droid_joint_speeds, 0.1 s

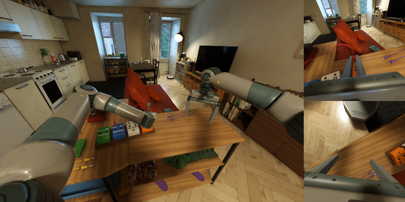R joints 95 10 -82 70 -88 99 -121, 697 -4 251, 1 1 -100, -2 100 1, 128. L joints 95 45 -120 116 18 -88 -62, 726 366 156, 79 45 -42, 49 -87 0, 12. Torso joints 674. Base. Head 25 29. Camera 139 41 644, 78 37 -50, 43 -90 0

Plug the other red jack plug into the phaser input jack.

[0.00, -0.01, 0.00, -0.01, 0.00, 0.00, -0.01, 0.00, 0.00, 0.00, 0.00, -0.01, 0.00, 0.01, 0.00, 1.00, -0.001, 0.000, 0.000, 0.00, 0.00, 0.00]
